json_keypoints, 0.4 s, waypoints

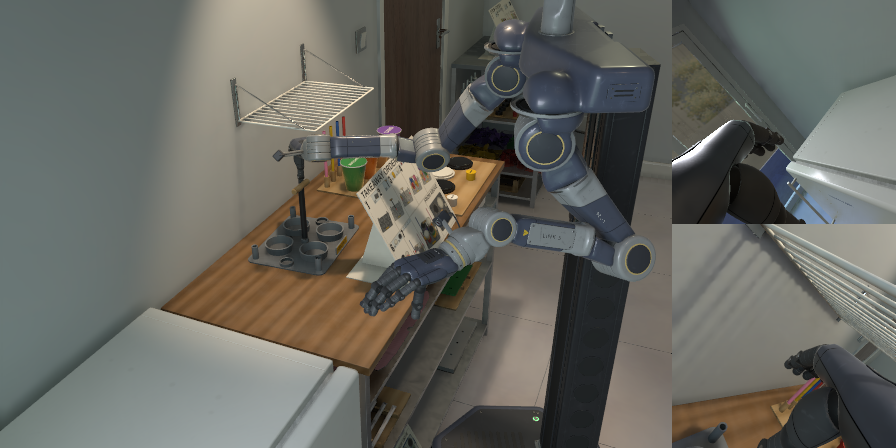R 645 -408 218, 18 -43 -88, 34 -82 47, 96, tips 20 -9 124, 21 106 124, 5 106 125, -12 107 122, -28 104 102. L 361 388 286, 43 25 -87, -75 -43 -50, 96, tips 15 12 123, 21 -106 124, 4 -106 125, -13 -107 122, -28 -104 102. Base. Camera 348 1377 1009, 9 -87 -48, -100 -8 -5
{"right": {"points": [623.6, -356.7, 323.9, 626.0, -360.9, 190.7, 664.9, -455.8, 244.8], "thumb": [19.8, -9.2, 124.2], "index": [20.8, 105.6, 124.2], "middle": [4.5, 105.7, 124.8], "ring": [-12.3, 106.7, 121.9], "little": [-28.5, 104.5, 102.2]}, "left": {"points": [308.7, 358.2, 390.4, 317.0, 363.3, 257.5, 404.3, 413.1, 315.4], "thumb": [15.0, 12.0, 123.1], "index": [21.1, -105.7, 124.2], "middle": [4.0, -106.2, 125.3], "ring": [-12.5, -106.9, 121.5], "little": [-28.1, -104.4, 102.2]}, "base": [0.0, 0.0, 0.000]}

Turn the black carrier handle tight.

{"right": {"points": [592.6, -322.7, 323.1, 594.5, -327.3, 190.0, 633.6, -421.9, 244.1], "thumb": [12.1, -11.1, 122.9], "index": [20.7, 105.8, 124.6], "middle": [4.5, 105.8, 124.8], "ring": [-12.3, 106.9, 121.8], "little": [-27.8, 104.0, 102.4]}, "left": {"points": [308.5, 358.4, 390.3, 316.9, 363.5, 257.4, 404.1, 413.3, 315.4]}}
